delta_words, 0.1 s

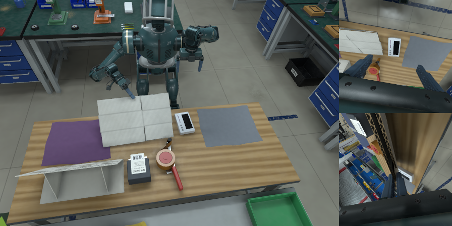R -172 986 883, 62 57 -53, -15 76 63, 7. L 147 776 914, 1 100 -9, 100 -1 9, 110. Base. Camera 1167, 4 79 61, 100 -5 0

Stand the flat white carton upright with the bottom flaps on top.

R up 21 near 5 tipaway 5 tipleft 2 close 2 L right 0
